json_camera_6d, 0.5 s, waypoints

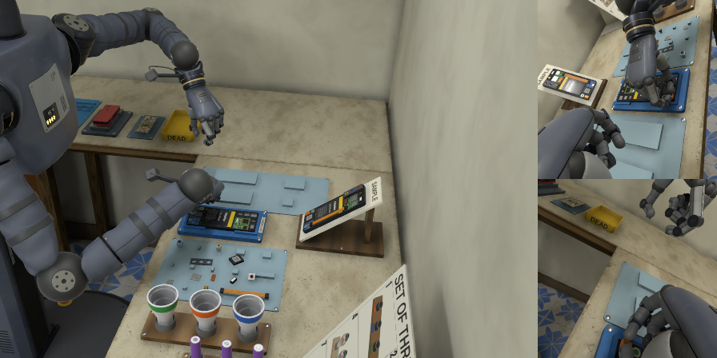R -178 70 1383, -18 68 72, 22 -68 70, 0, tips 18 36 106, 19 55 108, 7 45 64, -10 42 58, -22 41 52. L -172 -97 1451, -3 83 55, -57 -47 68, 23, tips 16 -20 107, 17 -73 108, 6 -43 74, -10 -40 66, -22 -39 59. Base. Camera 1644, 3 -83 -55
{"right": {"position": [-0.178, 0.070, 1.383], "rotation": [-0.959, -0.282, 0.026, 0.219, -0.682, 0.698], "gripper": 0.000, "thumb": [0.018, 0.036, 0.106], "index": [0.019, 0.055, 0.108], "middle": [0.007, 0.045, 0.064], "ring": [-0.010, 0.042, 0.058], "little": [-0.022, 0.041, 0.052]}, "left": {"position": [-0.172, -0.097, 1.451], "rotation": [-0.823, 0.292, -0.487, -0.567, -0.469, 0.677], "gripper": 0.023, "thumb": [0.016, -0.020, 0.107], "index": [0.017, -0.073, 0.108], "middle": [0.006, -0.043, 0.074], "ring": [-0.010, -0.040, 0.066], "little": [-0.022, -0.039, 0.059]}, "base": [0.000, 0.000, 0.000]}

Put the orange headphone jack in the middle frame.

{"right": {"position": [-0.176, 0.072, 1.381], "rotation": [-0.973, -0.216, 0.084, 0.206, -0.637, 0.743], "gripper": 0.000, "thumb": [0.018, 0.039, 0.104], "index": [0.020, 0.052, 0.106], "middle": [0.007, 0.044, 0.065], "ring": [-0.010, 0.041, 0.058], "little": [-0.021, 0.041, 0.053]}, "left": {"position": [-0.172, -0.097, 1.451], "rotation": [-0.823, 0.292, -0.487, -0.567, -0.469, 0.677], "gripper": 0.023, "thumb": [0.016, -0.021, 0.107], "index": [0.017, -0.073, 0.107], "middle": [0.006, -0.043, 0.074], "ring": [-0.010, -0.040, 0.066], "little": [-0.021, -0.039, 0.059]}, "base": [0.000, 0.000, 0.000]}
